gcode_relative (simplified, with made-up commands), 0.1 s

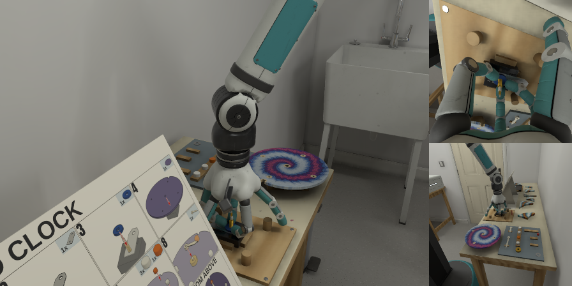R 485 332 29, 0 0 -100, 84 -54 0, 18, tips 0 -18 133, 100 -32 139, 10 13 133, -10 14 132, -99 -33 139. Base. Camera 192 906 524, 45 -78 -43, -86 -50 1

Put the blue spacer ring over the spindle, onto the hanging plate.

G91 G1 X0.0 Y0.0 Z0.0 A0.0 B0.0 C0.0 S19.0
M100 (thumb) 0.0 -1.0 1.0
M100 (middle) 1.1 1.0 0.0
M100 (ring) 0.0 1.0 -1.0
